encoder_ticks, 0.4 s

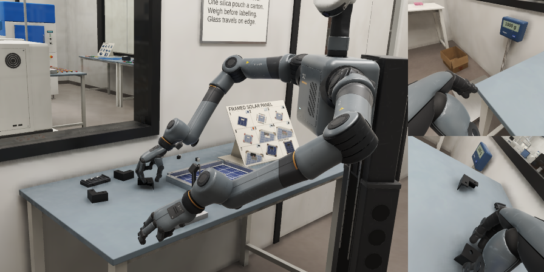R joints 76 56 -121 84 24 -18 99, 653 -237 42, 0 0 -100, 99 15 0, 33, tips 17 21 123, 26 70 125, 6 72 125, -13 40 66. L joints 31 76 -68 103 23 -21 115, 585 277 77, 14 -56 -82, -90 -42 14, 96, tips 17 13 122, 29 -104 124, 6 -107 125, -13 -40 67. Torso joints 729. Base. Camera 550 1368 620, -6 -97 -24, -100 5 4
2915,2687,675,3004,2319,1839,3171,33,17,21,123,26,70,125,6,72,125,-13,40,66,2397,2910,1271,3219,2313,1804,3358,96,17,13,122,29,-104,124,6,-107,125,-13,-40,67,729,0,0,2048

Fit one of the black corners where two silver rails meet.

2898,2679,683,2990,2290,1835,3198,18,17,26,123,24,59,125,6,62,125,-13,41,66,2396,2907,1271,3216,2312,1805,3358,96,17,13,122,29,-106,123,6,-107,124,-13,-40,66,730,0,0,2048
